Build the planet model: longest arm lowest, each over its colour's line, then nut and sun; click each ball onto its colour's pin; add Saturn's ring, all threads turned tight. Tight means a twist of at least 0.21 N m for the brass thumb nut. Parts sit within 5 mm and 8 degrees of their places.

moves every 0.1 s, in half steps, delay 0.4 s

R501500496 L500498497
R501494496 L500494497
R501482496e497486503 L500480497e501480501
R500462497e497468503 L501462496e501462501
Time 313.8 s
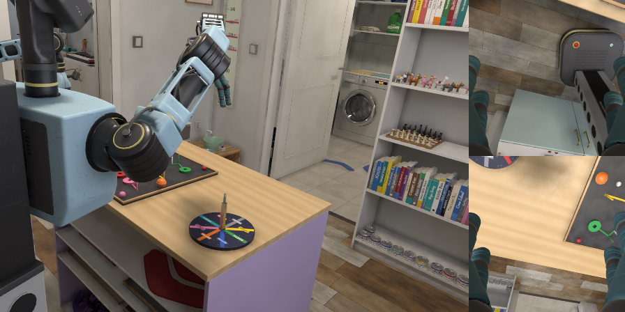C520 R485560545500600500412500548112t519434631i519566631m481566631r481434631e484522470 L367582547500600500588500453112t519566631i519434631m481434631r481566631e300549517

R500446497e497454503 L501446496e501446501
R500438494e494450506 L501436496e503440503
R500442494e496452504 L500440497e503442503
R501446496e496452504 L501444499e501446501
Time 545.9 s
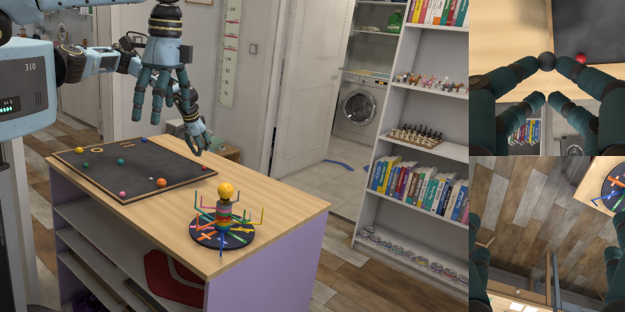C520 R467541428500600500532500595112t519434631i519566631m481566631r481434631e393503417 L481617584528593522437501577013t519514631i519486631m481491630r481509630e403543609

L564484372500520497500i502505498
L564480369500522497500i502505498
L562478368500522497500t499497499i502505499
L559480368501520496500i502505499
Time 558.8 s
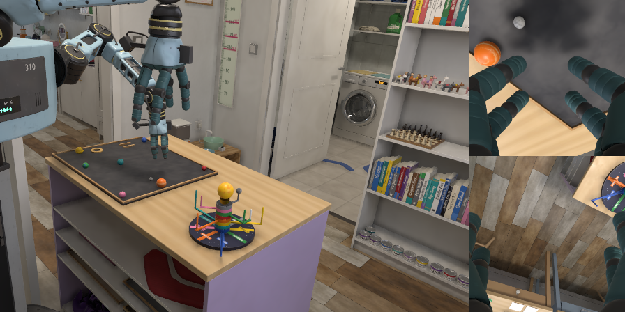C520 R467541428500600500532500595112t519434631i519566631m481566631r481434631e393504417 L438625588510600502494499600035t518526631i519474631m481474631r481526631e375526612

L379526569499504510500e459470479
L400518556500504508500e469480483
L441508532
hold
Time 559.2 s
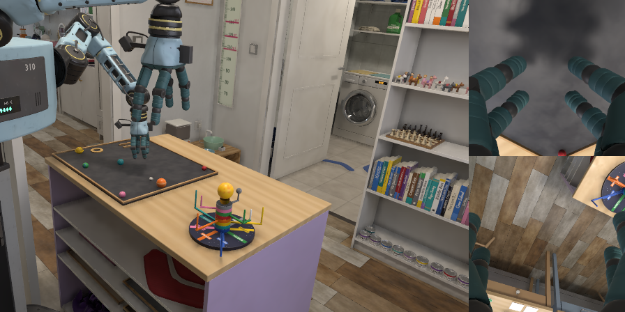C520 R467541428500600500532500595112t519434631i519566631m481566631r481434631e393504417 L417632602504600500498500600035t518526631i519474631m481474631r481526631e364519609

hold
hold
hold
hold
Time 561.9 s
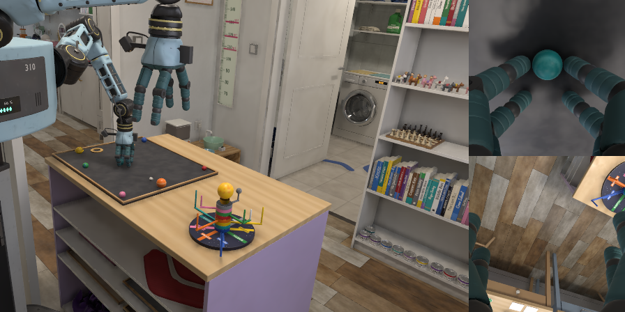C520 R467541428500600500532500595112t519434631i519566631m481566631r481434631e393504417 L405645609500600500499500600025t518521631i519480631m481479631r481521631e367523611

Lt500496499i500505498m500502499r500498499
Lt500492498i500511497m500506498r500494498
Lt500489497i500515495m500510496r500490496
Li500515495m500510496r500490496
hold
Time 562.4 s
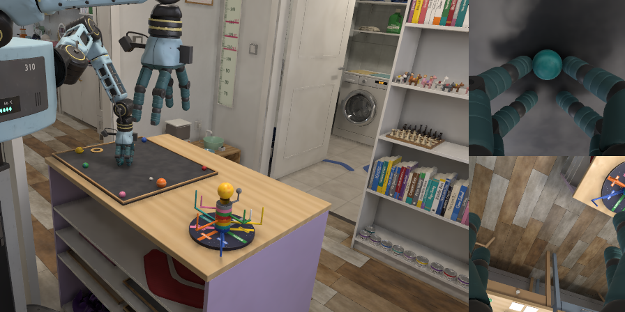C520 R467541428500600500532500595112t519434631i519566631m481566631r481434631e393504417 L405645609500600500499500600024t518520631i519480631m481484631r481516631e367523611

L499490499i500515495m500503499r500497499
L499454499
L497420500e450454474
L496430499e454462475
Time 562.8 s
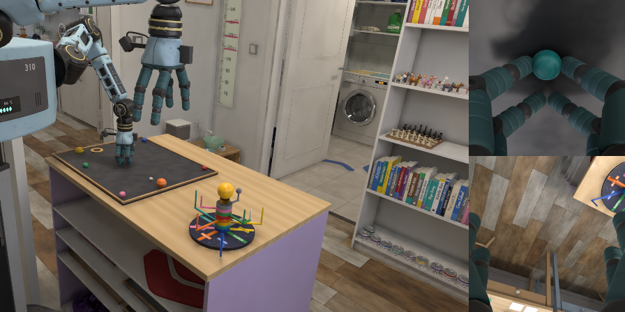C520 R467541428500600500532500595112t519434631i519566631m481566631r481434631e393504417 L405645609500600500499500600020t518518631i519482631m481493627r481507627e367523611

L496462496
hold
L500498500
hold
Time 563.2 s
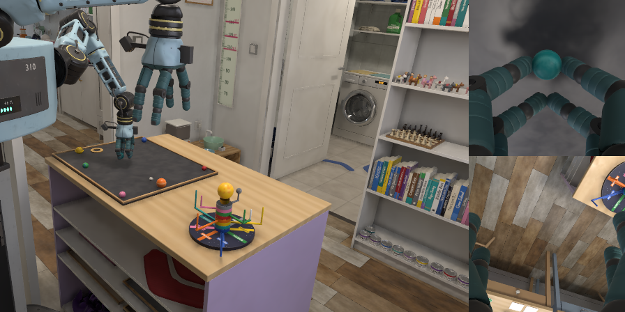C520 R467541428500600500532500595112t519434631i519566631m481566631r481434631e393504417 L405634609500600500499500600020t518518631i519482631m481493627r481507627e361516607

hold
hold
L541490470500522500500
L586484441500544500500
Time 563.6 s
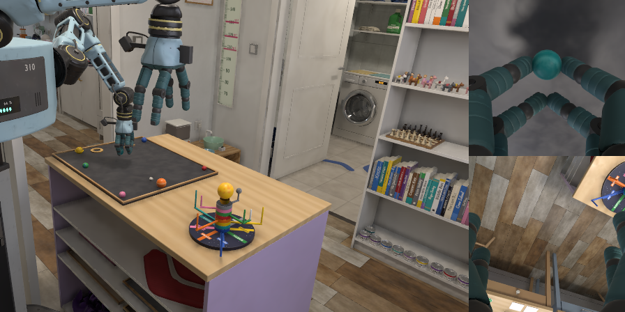C520 R467541428500600500532500595112t519434631i519566631m481566631r481434631e393504417 L405633609500600500499500600020t518518631i519482631m481493627r481507627e360516607

L615480417500558500500
L619480410500562500500e575546526
L615480405499566499500e578556523
L611480404499568499500e586562517
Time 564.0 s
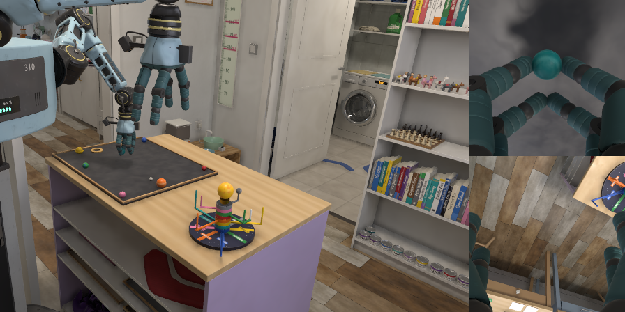C520 R467541428500600500532500595112t519434631i519566631m481566631r481434631e393504417 L411632605500600500511500599020t518518631i519482631m481493627r481507627e364517608

L606480400499568499500e593566510
L605480396500568497500
L602480390500570497500
L598482386499572499500
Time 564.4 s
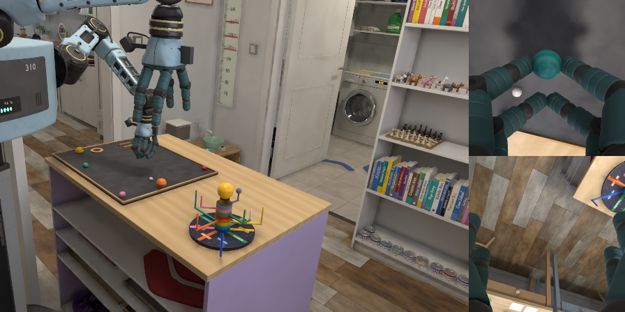C520 R467541428500600500532500595112t519434631i519566631m481566631r481434631e393504417 L433629588499600500550500587020t518518631i519482631m481493627r481507627e378526612

L591482382499576499500
L585480379499576499500
L576480373500578497500
L571480368500578497500e605562424
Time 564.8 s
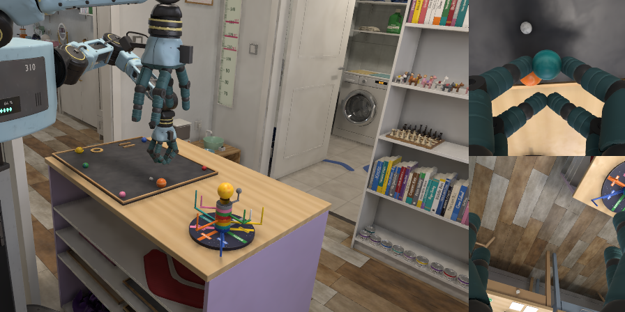C520 R467541428500600500532500595112t519434631i519566631m481566631r481434631e393504417 L454625566499600500586501552020t518518631i519482631m481493627r481507627e397539611

L564480364500580497500e601548414
L556480362499582499500
L547480361499582499500
L537480365499578499500
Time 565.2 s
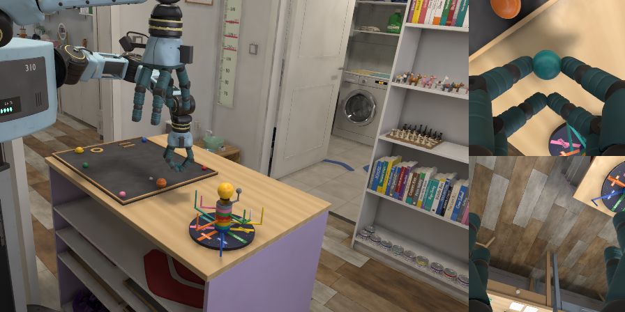C520 R467541428500600500532500595112t519434631i519566631m481566631r481434631e393504417 L467622546499600500599501511020t518518631i519482631m481493627r481507627e416552601

L522486406500554497500
L508492455
hold
hold
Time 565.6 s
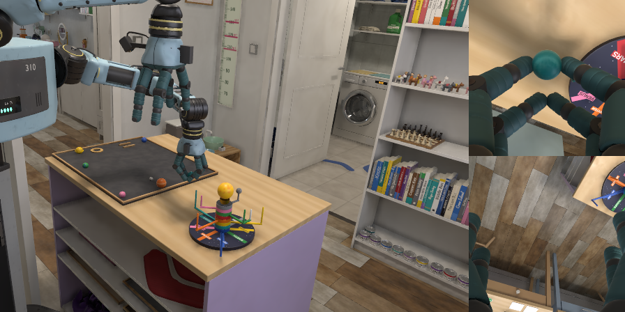C520 R467541428500600500532500595112t519434631i519566631m481566631r481434631e393504417 L477618520499600500592501461020t518518631i519482631m481493627r481507627e432559583

hold
hold
hold
L501520504
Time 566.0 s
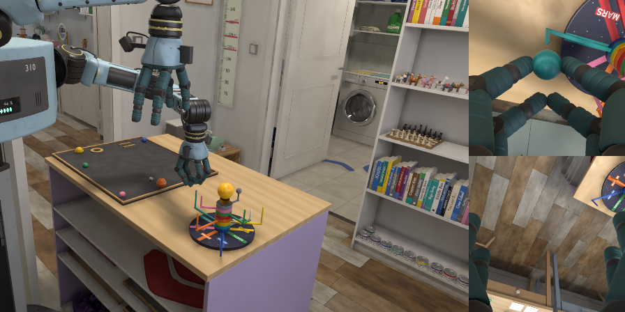C520 R467541428500600500532500595112t519434631i519566631m481566631r481434631e393503417 L478617515500600500587500450020t518518631i519482631m481493627r481507627e435559578

L504538510
L504546510
L500538506
L499524501
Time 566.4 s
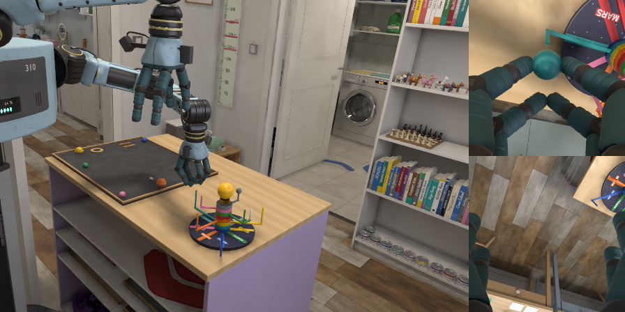C520 R467541428500600500532500595112t519434631i519566631m481566631r481434631e393504417 L478619515500600500587500451020t518518631i519482631m481493627r481507627e435559578

hold
hold
hold
hold
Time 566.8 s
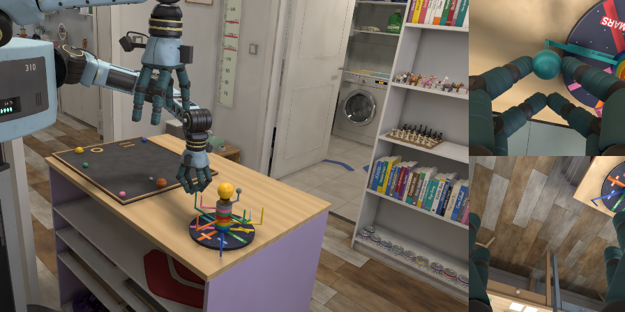C520 R467541428500600500532500595112t519434631i519566631m481566631r481434631e393504417 L479626516500600500587500451020t518518631i519482631m481493627r481507627e434562578

Lt500495499i500507498m500501500r500499500
Lt500501500i500501500m500499500r500499500
Lt500502500i500498500m500498500r500502500
Lt500504500i500496500m500496500r500504500
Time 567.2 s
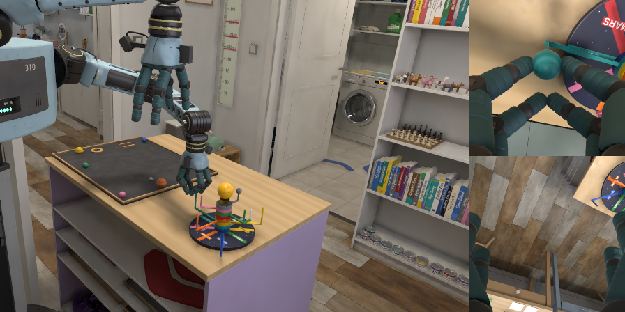C520 R467541428500600500532500595112t519434631i519566631m481566631r481434631e393504417 L479626516500600500587500451020t518518631i519482631m481493627r481507627e434562578

hold
hold
Lt500499500i500499500m500492502r500507502
Lt500499500m500491503r500509503
L497486500m500491503r500509503
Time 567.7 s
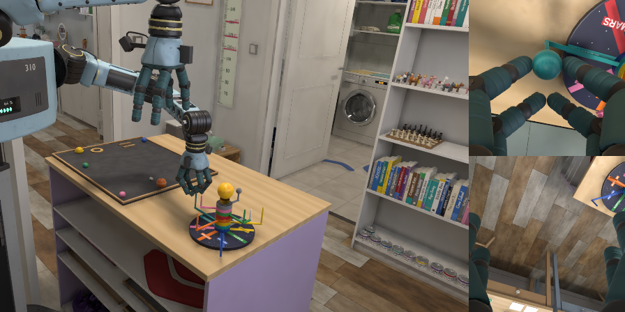C520 R467541428500600500532500595112t519434631i519566631m481566631r481434631e393504417 L479626516500600500587500451027t518522631i519478631m481490627r481510627e434562578

L496466499m500494502
L496458499t500495500i500505500m500502501r500498501
L496468499
Lt500495500i500505500
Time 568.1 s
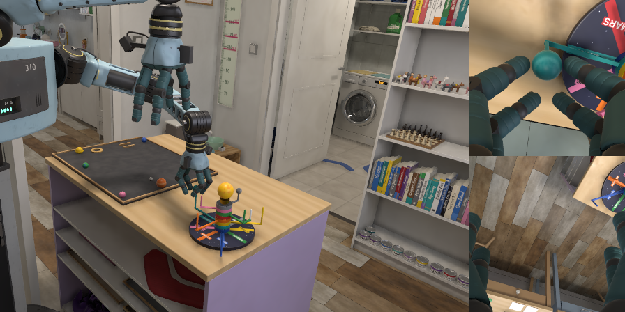C520 R467541428500600500532500595112t519434631i519566631m481566631r481434631e393504417 L479626516500600500587500451028t518522631i519478631m481483629r481517629e434562578

L499494499t500495500i500505500m500505500r500496500
Lt500495500i500505500r500496500
Lt500495500i500505500m500505500r500496500
Lt500495500i500505500m500505500r500496500
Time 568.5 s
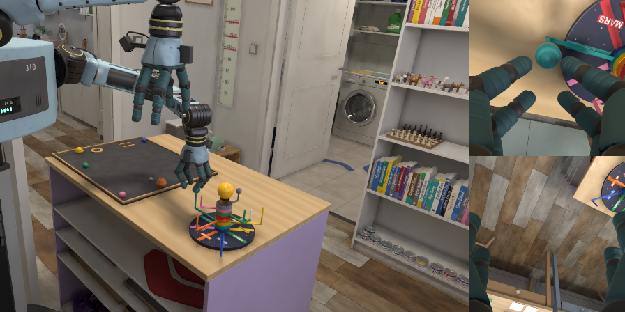C520 R467541428500600500532500595112t519434631i519566631m481566631r481434631e393504417 L479620516500600500587500451020t518517631i519481631m481483631r481517631e434560579

Lt500495500i500505500r500496500
Lt500495500i500505500m500505500r500496500
Lt500495500i500505500m500505500r500496500
Li500505500m500505500r500496500
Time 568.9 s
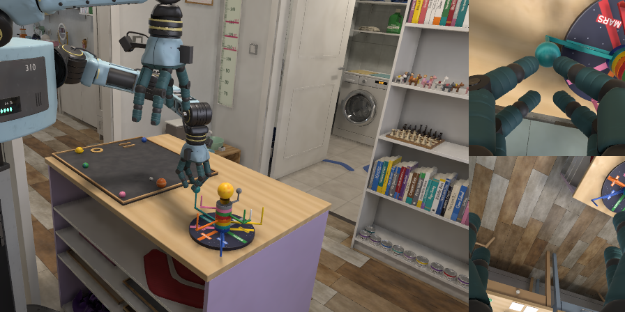C520 R467541428500600500532500595112t519434631i519566631m481566631r481434631e393504417 L479620516500600500587500451009t518512631i519487631m481487631r481513631e435560579

Li500505500m500504500r500496500
L499504499t500495498i500507497m500506498r500494498
L499514499
L497522500i500506497
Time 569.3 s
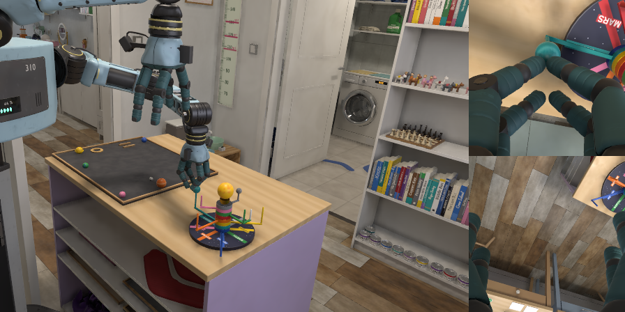C520 R467541428500600500532500595112t519434631i519566631m481566631r481434631e393504417 L479620516500600500587500451000t518506631i519492631m481493631r481508631e435560579

L497530500t500493497i500509496m500508496r500492496
L497534500i500510496
hold
hold
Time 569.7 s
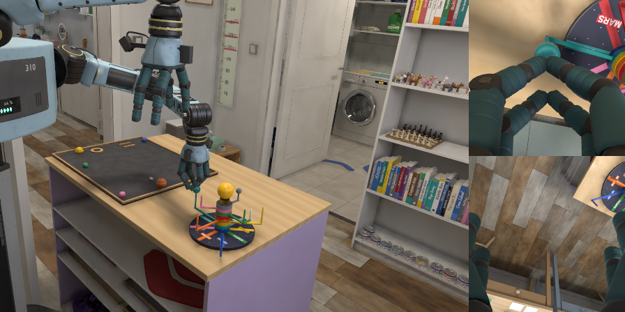C520 R467541428500600500532500595112t519434631i519566631m481566631r481434631e393503417 L479621516500600500587500451000t518505631i519492631m481494631r481507631e435560579

hold
hold
hold
L496512501
